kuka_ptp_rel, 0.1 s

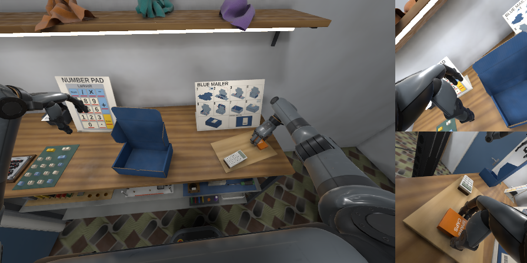R joints 45 42 -24 36 85 -98 -120, 553 -416 884, 1 1 -100, -31 95 1, 52, tips 16 9 123, 26 78 125, 6 77 125, -13 40 66. L joints 7 52 20 131 54 -95 20, 498 382 1199, 7 1 -100, -100 6 -7, 78, tips 16 0 124, 28 -94 125, 6 -94 125, -13 -40 67. Torso joints 767. Base. Head -6 49. Camera 127 -7 1518, 65 -7 -76, -10 -100 0

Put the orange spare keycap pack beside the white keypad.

R: GRIP(35.0)
R: SET_thumb({thumb_x 0.1, thumb_y 2.4, thumb_z 0.0})
R: SET_index({index_x -0.5, index_y -1.5, index_z 0.0})
R: SET_middle({middle_x 0.0, middle_y -1.1, middle_z 0.1})
L: GRIP(78.0)
